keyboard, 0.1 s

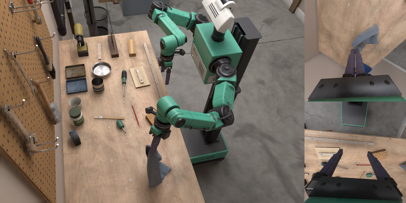R 104 1071 965, 0 100 0, 23 0 -97, 80. L 39 1017 508, -20 94 -28, 68 34 65, 2. Camera 2134, 3 80 60, 100 -3 0

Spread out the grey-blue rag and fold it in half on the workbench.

R> d1 r3 s5 k2 q2 j1 x4 L> d4 r17 w15 i1 q4 j3 x1
